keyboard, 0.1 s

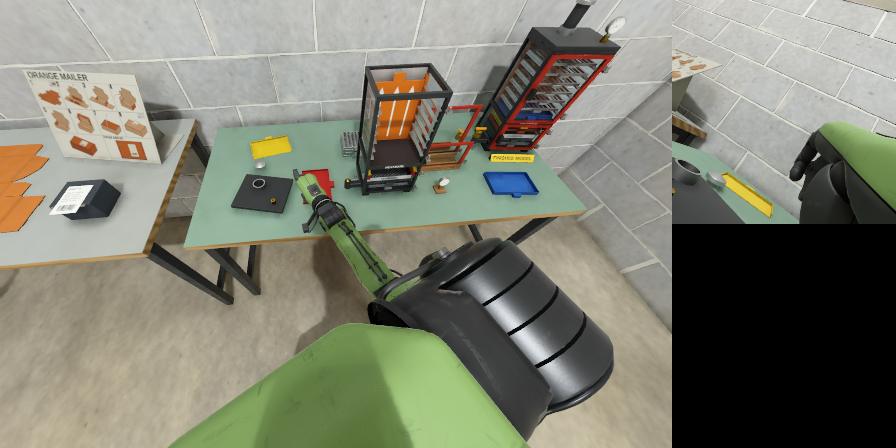R -132 600 550, -39 66 64, -33 -75 57, 29, tips 16 16 107, 16 77 107, 6 43 75, -10 40 66. Base. Head -33 57. Camera 1410, 0 84 54, 100 0 0

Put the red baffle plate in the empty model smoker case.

> d13 f12 w17 k6 e3 l3
